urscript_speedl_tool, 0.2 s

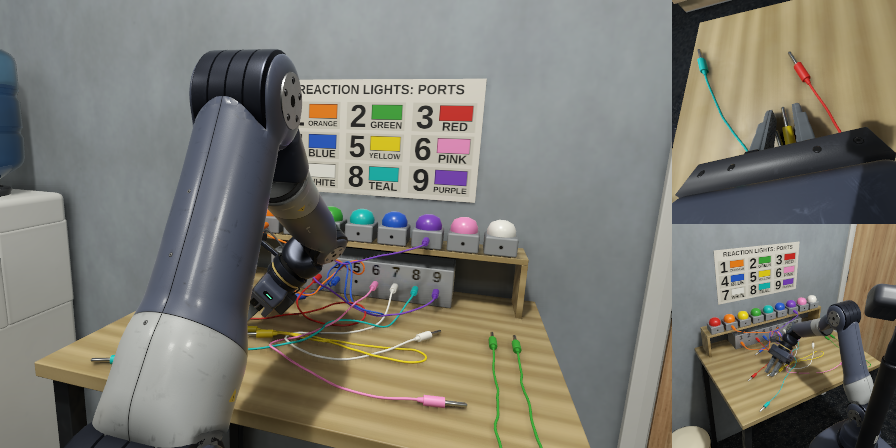R -170 336 742, -68 73 6, 9 0 100, 26. Base. Camera 1175, 1 20 98, 100 -3 0

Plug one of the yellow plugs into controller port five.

speedl(in_tool([0.000, 0.000, 0.000, 0.00, 0.00, 0.00]), a=5)
rq_move(195)
set_base([0.000, 0.000, 0.00])
